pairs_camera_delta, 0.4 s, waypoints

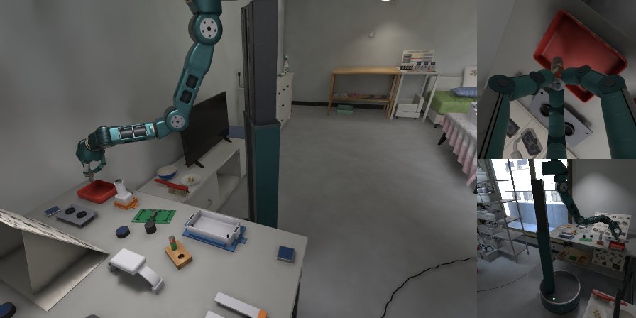R -640 52 977, -38 73 57, 85 51 -9, 12, tips 0 -13 152, 13 8 152, -13 7 152. Base. Camera 601, -6 -88 -47

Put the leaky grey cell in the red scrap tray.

position x=+0 y=+5 z=+3 grip=-12 thumb thumb_x=+0 thumb_y=+14 thumb_z=-7 index index_x=-17 index_y=-11 index_z=-10 middle middle_x=+17 middle_y=-11 middle_z=-11 | base forward=+0 left=+0 turn_left=+0.0
